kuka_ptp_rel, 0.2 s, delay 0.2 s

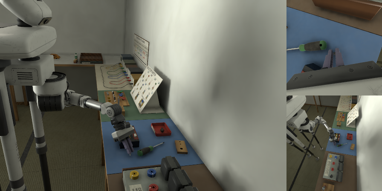R joints -97 71 106 139 111 59 6, 600 13 32, 38 -44 -81, -76 -65 -1, 10. Torso joints 664. Base. Camera 491 -907 709, 16 92 -37, 99 -14 7

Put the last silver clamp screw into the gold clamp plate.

PTP_REL {A1 -1.34, A2 1.80, A3 -5.88, A4 0.47, A5 -6.75, A6 2.34, A7 1.89}
GRIP(0.0)
SET_torso({t1 0.9})
